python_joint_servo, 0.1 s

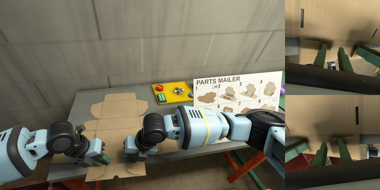R joints 91 29 -89 110 70 -64 83, 419 -9 28, 3 40 -92, -6 -91 -40, 27. L joints 89 43 -85 112 79 -64 63, 426 96 29, -2 -40 -91, -6 -91 40, 28. Torso joints 431. Base. Head -10 40. Camera 183 -15 551, 76 -13 -64, -17 -98 0
right.servo_j([1.581, 0.514, -1.551, 1.911, 1.223, -1.109, 1.457])
right.gripper.move(0.027)
left.servo_j([1.552, 0.745, -1.491, 1.950, 1.379, -1.110, 1.095])
left.gripper.move(0.028)
torso.move(0.431)
base.move(0.000, 0.000, 0.000)
head.move(-0.175, 0.697)

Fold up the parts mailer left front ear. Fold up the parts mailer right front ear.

right.servo_j([1.633, 0.496, -1.569, 1.969, 1.160, -1.211, 1.559])
right.gripper.move(0.038)
left.servo_j([1.594, 0.760, -1.504, 2.030, 1.286, -1.177, 1.209])
left.gripper.move(0.039)
head.move(-0.172, 0.698)
